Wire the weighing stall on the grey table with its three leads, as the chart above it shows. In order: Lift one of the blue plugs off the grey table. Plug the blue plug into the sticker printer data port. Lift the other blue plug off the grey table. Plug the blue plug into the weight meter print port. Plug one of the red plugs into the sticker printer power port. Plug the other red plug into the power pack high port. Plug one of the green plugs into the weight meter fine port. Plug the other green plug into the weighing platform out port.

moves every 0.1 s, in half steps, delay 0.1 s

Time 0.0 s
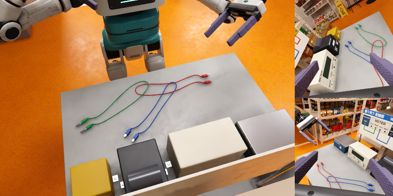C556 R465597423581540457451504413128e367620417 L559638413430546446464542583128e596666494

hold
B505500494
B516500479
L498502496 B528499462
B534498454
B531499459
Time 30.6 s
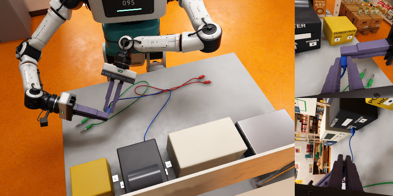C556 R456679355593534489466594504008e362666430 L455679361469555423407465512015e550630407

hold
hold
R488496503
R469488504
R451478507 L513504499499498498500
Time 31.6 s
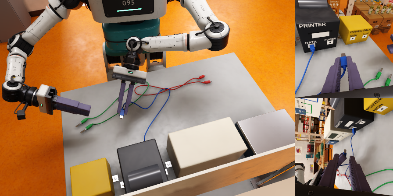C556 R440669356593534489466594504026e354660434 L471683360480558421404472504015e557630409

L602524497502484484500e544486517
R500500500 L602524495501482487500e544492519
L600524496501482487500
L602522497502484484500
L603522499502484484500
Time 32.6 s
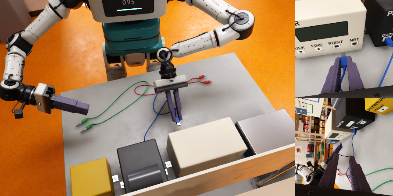C556 R439668357593534489466594504026e354659434 L525696358519560422403498475015e581629422

L522532465
L509516470
L505504481500500500500
hold
hold
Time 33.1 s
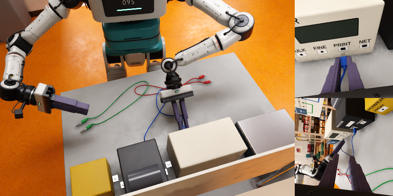C556 R439668357593534489466594504026e354659434 L530701350522560423404500473015e582632423

hold
hold
L501500491
L502500480
L504498479
L504498483
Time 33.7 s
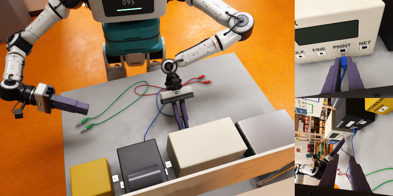C556 R439668357593534489466594504026e354659434 L531701348522560423404500473015e582631422

L506500483e497494497
L507500480e497494497
L505498476e497496497
L507498475e497494497
L507498475e500498500
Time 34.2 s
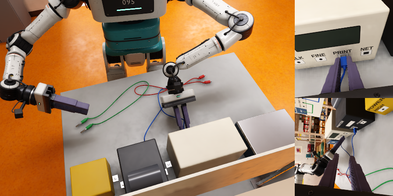C556 R439668357593534489466594504026e354659434 L532701344522560423404500473015e581630422

L505498481497500499500
hold
hold
L502498495
L499500503
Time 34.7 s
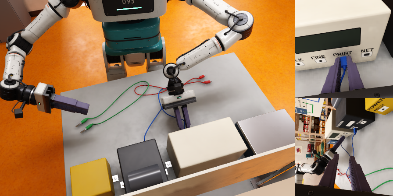C556 R439668357593534489466594504026e354658434 L532701343522561424404500473015e581630421

L498500505
hold
hold
R525500488496500502500 L498500501500500500512
R555502475495502504500 L499500498500500500517
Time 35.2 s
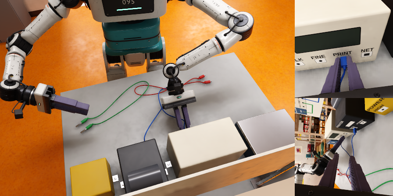C556 R439669356593534489466594504026e354658434 L532701343522559423404500473015e581630421

R579504466493506505500
R593502458490506506504 L501498502
R602498458486506508500 L497486514
R604496464484506509513 L495472530
R605492472483504507500 L497460546
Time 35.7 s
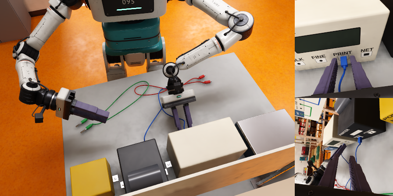C556 R461669347591538483461592498026e365661423 L532700345522559423404500473032e581630422

R607488476480502504518 L509454555
R607484482476500505500 L538462551
R607478491474498504500e562504462 L568474544
R606470500473498502500 L586484541
R604466507473496502500 L591486538e569486595
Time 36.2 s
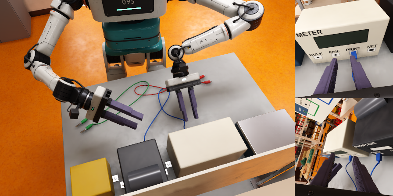C556 R490665342589538475457588480044e381662411 L539690358522559422404500473032e592625432

R603462514470494501500 L592486536e561490602
R600462524470492501500 L592488536e558496615
R598460533468488500500 L594488535
R596462541468486500500 L592488536
R591464549468486500500 L592486536
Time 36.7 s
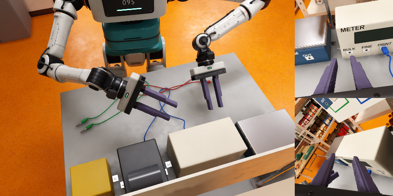C556 R518655347591532472458578453044e398660403 L565686368522559423404500473032e609623462

R587468555468484500500 L594486535
R580474563468480500500 L594486535
R573480567470478499500 L592488534
R566488572470476501500 L577490529
R558492573470476501500 L559492523
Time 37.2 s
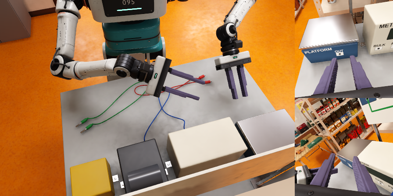C556 R542647363595525480469559425044e412658400 L590683378522560423404500473032e611629495

R550500575473476502500 L533494512e491512532
R544508575474474504500 L510498504
R535516574474472506500
R528524573475472508500
R518530570476472510500
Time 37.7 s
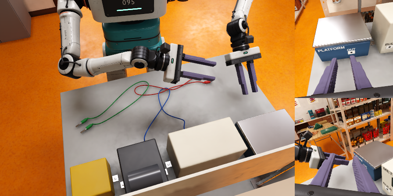C556 R555648384597525497488535407044e420656399 L598681381522560423404500473032e609631504

R511534569477472512500
R502540564479472513500
R496546558481472516500
R486550551480474519500
R480556547480474519500
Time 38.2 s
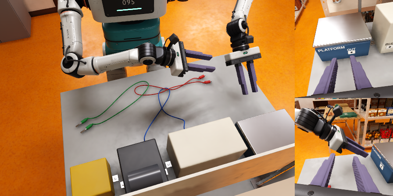C556 R557658402592537515510514402044e424654399 L598681381522560423404500473032e609631504

R476570542482474518500
R475582538484474519500
R480588530487480516500
R488590518491488510500
R495590509
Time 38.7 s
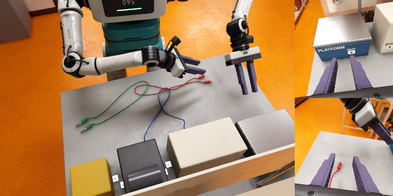C556 R551678413579555527531501405044e424655399 L598681381522560423404500473032e609631503

R496588502
R497576499
R500558500
R500530500
hold
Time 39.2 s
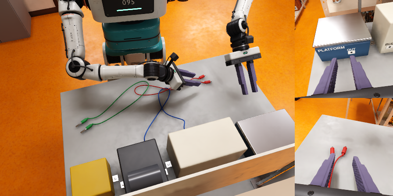C556 R551700414578557528533500406044e424664404 L598681381522560423404500473032e609631503

R500500500
hold
hold
hold
R525498507500506500494
R550496516500516500483
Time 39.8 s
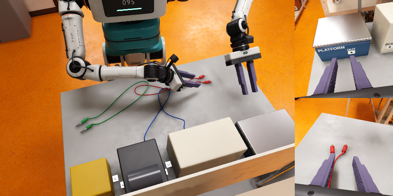C556 R551701414578557527532500405044e424665404 L598681381522560423404500473032e609631503

R568500524498524501500
R573506524498526501500
R552526516500518500500
R522544506
R504536500
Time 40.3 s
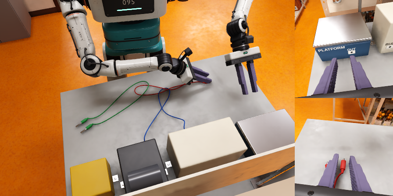C556 R567705419581558513516500401027e437665408 L598681381522560423404500473032e609631503

R500518500
R500510500
R500506500500502500500
hold
hold
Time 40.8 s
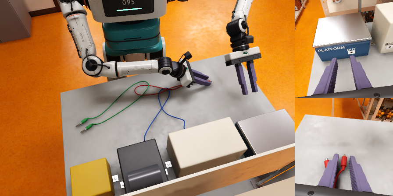C556 R567709419581557512515500401027e437668410 L598681381522560423404500473032e609631503

hold
R499502498500500500473
hold
R500500500
hold
hold
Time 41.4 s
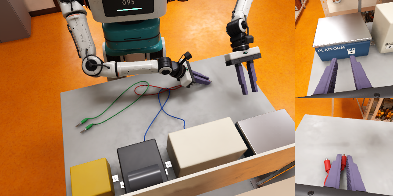C556 R567709419581557512515500401012e437668410 L598681381522560423404500473032e609631503

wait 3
R498478501
R493456494500502500500
R470452473500514500500
R443462450500526500500
R426474435500532500500
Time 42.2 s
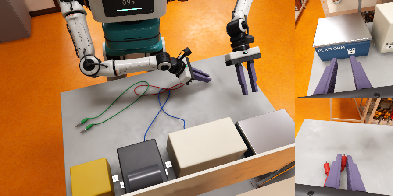C556 R564701417581557508510500401012e434666408 L598681381522559423404500473032e609631504

R419484429500536500500
R416488426500538500500
R414490427500538500500
R414492427500538500500
R414492427500538500500
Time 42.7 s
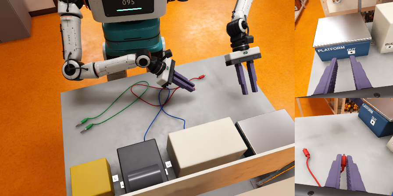C556 R542696398580557481477500403012e414672408 L598681381522559423404500473032e609631504

R411494426500538500500e445508514
R411496426501540502500
R412496428501540502500
R410498429500538500500
R410498429498538501500
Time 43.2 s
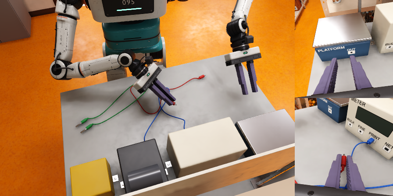C556 R518694378568557454443500418012e400675413 L598681381522559423404500473032e609631504

R411500430499538503500e456468488
R414500433501538502500e446402447
R414502432500536500500e448368437
R408502429502538499500e462382455
R405502431503538501500e474420478
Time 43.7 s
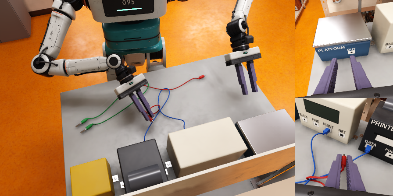C556 R494694358547557433418500442012e387659406 L598682381522560423404500473032e609631504

R410504433503536501500e480454493
R420510436501534502500e488478498
R447524439501526502500e503482492
R478534442500514500500e520480485
R497528456500506500500e520480485
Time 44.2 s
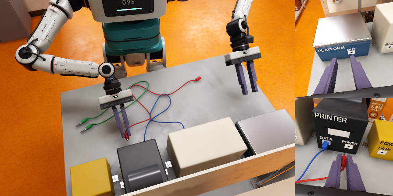C556 R472697340524558422404500471012e382646403 L598681381522559423404500473032e609631503

R503512471
R505502485
hold
hold
hold
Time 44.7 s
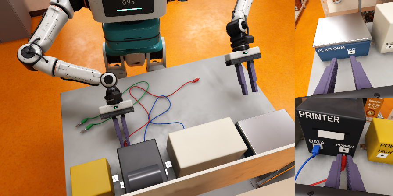C556 R472700333522558421404500473012e386643401 L598681381522560423404500473032e609631503

hold
R504500490
R509500479
R508500477498500501500
R504498479
R506498478
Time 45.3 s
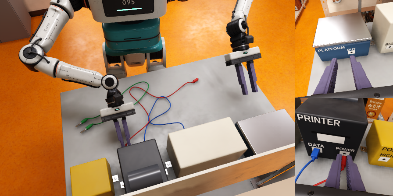C556 R473700329522557421404500473012e388643400 L598681381522560423404500473032e609631503

R508496473
hold
R505496481
R503494486
hold
R504494488
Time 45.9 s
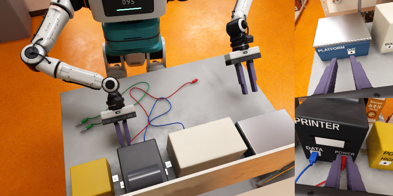C556 R474701327521559422404499473012e389643399 L598681381522559423404500473032e609631503

R502496495
R499498503
R500498504
hold
hold
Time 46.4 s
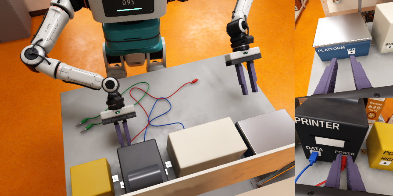C556 R474701327522557421404499473012e389644400 L598681381522560423404500473032e609631503

R500498500499500498514
R501498497499500498519
R501498497500500500500
hold
hold
R500498504
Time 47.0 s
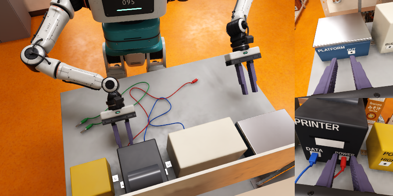C556 R474700326522557421404500473031e389644400 L598681381522560423404500473032e609631503

R494486517
R492472533500498500500e479478502
R497460551503492501500
R505454560506486504500
R521464563507478508500
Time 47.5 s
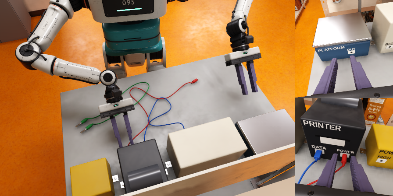C556 R473695334524558422404500471031e385640400 L598682381522560423404500473032e609631504

R536476557511470511500
R542484550513466512500
R544488545512466513500
R544492545511466511500e512466493
R542492545513466510500e512462493
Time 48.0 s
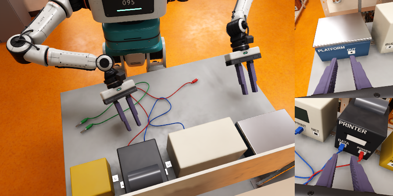C556 R482688349537567436416495446031e383631400 L598681381522559423404500473032e609631504

R542490545513466510500e516466491
R543492547513466510500e521472494
R542494545510466509500e523472493
R543494547509466507500e523480493
R543494547509464505500e521486494
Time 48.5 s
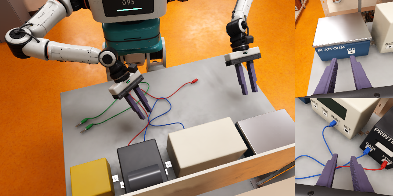C556 R494686361548577458438495421031e388623398 L598682381522560423404500473032e609632504

R543496547510464503500
R543500547509464501500
R546500548506464500503
R544502549506464498500
R544504549505462496504
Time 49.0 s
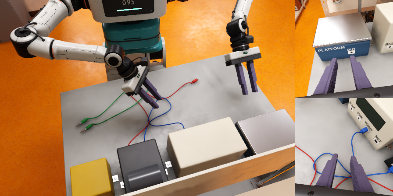C556 R506685375556581481468500405031e394621396 L598681381522560423404500473032e609631503

R543506547504462494500
R543506547503464490500
R543510547504466488500
R542512545504466488503
R542512545503466486500
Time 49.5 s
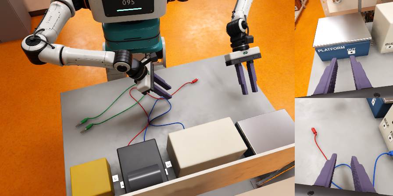C556 R519687389564576508506505400039e402631394 L598681381522560423404500473032e609631503

R540512546502466484500
R540512544502466484500
R540512544502466484504
R538514545502466484500
R538516545502468484500
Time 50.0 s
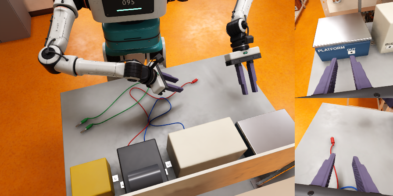C556 R529690400568567529535505407042e409643395 L598681381522560423404500473032e609631503

R538520545502468484500
R536528541502468484500
R524540527501480491500
R509544511500492496500
R502528504
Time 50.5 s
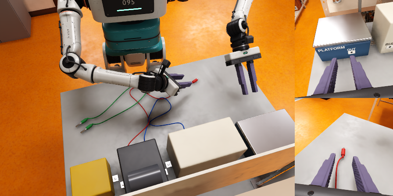C556 R538697411565557550560501420042e422655399 L598682381522560423404500473032e609631503

R500510500
hold
hold
R515500511498500501496
R534502525498500501484
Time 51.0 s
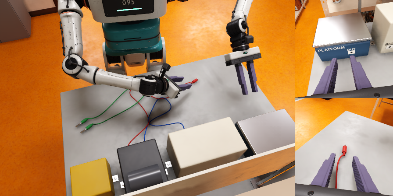C556 R539701412565557550561500421042e423657400 L598681381522560423404500473032e609631503

R550504538
R553510541500502500500
R542526535
R527538519
R512530508
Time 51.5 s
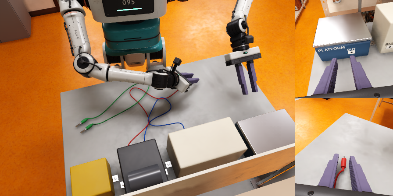C556 R551705421565557550561500420026e433659403 L598681381522560423404500473032e609631503

R503516503
R500508500
R499506498
hold
R500500500
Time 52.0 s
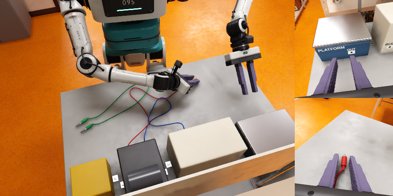C556 R552709422565557550560500420026e435661405 L598681381522560423404500473032e609631503

R500498500500500500473
hold
R500500500
hold
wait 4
R500478500
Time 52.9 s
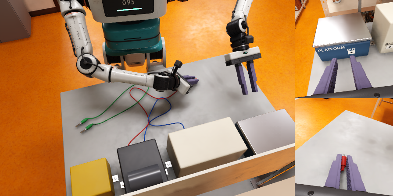C556 R552709422566557550560500420012e435661405 L598681381522560423404500473032e609631504

R496458495500504500500
R476454478500514500500
R453464459500524500500
R440476449500532500500
R439486445502536499500e407474484
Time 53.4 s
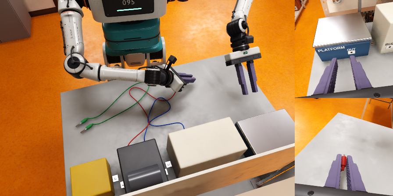C556 R545699415572558539549499413012e425656400 L598681381522559423404500473032e609631504

R436492444502536499500e409468490
R435492442500534500500
R435492442500534500500
R433492443500536500500
R433492441500536500500
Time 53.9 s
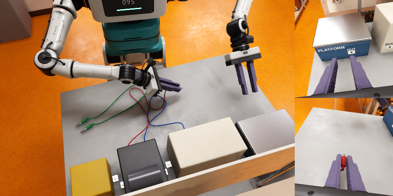C556 R527697400581557513516499401013e400648398 L598681381522559423404500473032e609631503

R433492441502536499500
R433494443503536501500
R432494444501536502500
R430494440500536500500
R430496440500536500500
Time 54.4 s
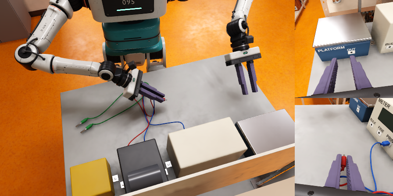C556 R508695384581557485482500402013e382645403 L598681381522559423404500473032e609631503

R431498442500536500500
R431498442500536500500e458518534
R428498441500536500500e463514532
R427498443500536500500e467510531
R427500443500538500500e473512528
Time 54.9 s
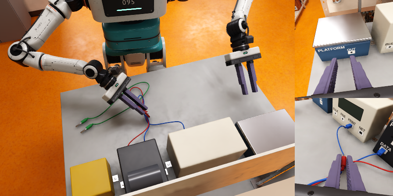C556 R488694367571557459450500413013e369651413 L598681381522560423404500473032e609631504

R427500443498538501500e478510524
R427500443498536501500
R427500443500536500500
R425502444500536500500
R425502444500536500500
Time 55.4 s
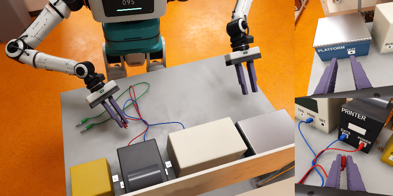C556 R468694352553557437423500436013e362653419 L598681381522560423404500473032e609631504

R423502445500536500500e493502509
R423502445499536503500e497500503
R428504445498536501500e502504499
R437510446500534500500
R461524447500522500500
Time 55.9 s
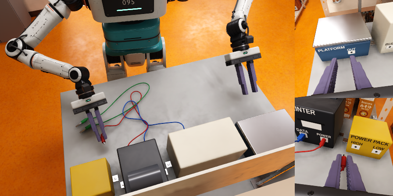C556 R448695336529557423406500465013e361654422 L598682381522560423404500473032e609631503

R486534450500512500500
R501526461
R504510472
R503502486
R503500497
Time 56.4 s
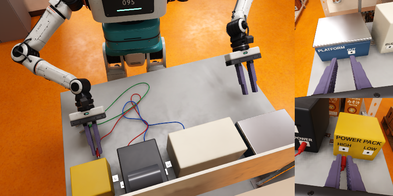C556 R445700325522557421404500473013e366658419 L598681381522560423404500473032e609631503

hold
hold
R505500491
R508498484
R508498482
R506498483
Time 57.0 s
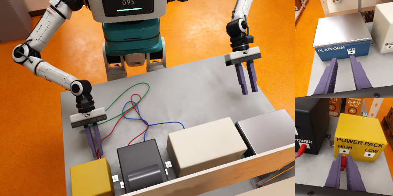C556 R446700324522557421404500473013e368658417 L598681381522560423404500473032e609631504

R504498483
R504498483
R507498480
R507496475498500501500
R506496478
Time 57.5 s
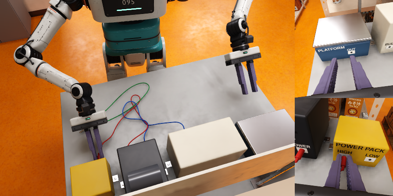C556 R447700320522558422404500473013e370658415 L598681381522559423404500473032e609631503

R504496483
hold
hold
R500496496
R499498503
